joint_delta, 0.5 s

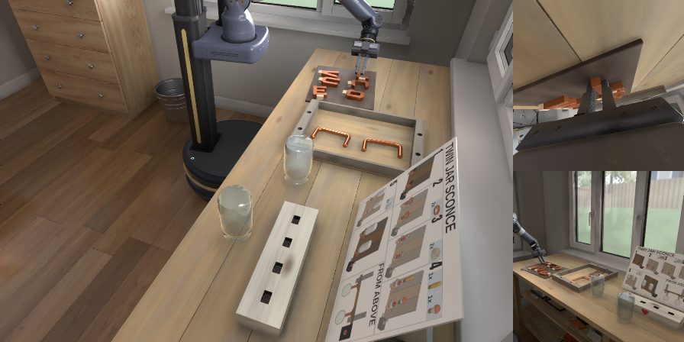R joints -14 74 55 -43 75 133, 609 -19 26, -9 -70 -70, 99 -14 2, 14. Torso joints 497. Base. Camera 530 -1495 695, -19 73 -66, 97 25 -1

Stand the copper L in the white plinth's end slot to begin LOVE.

R512452506507526500486
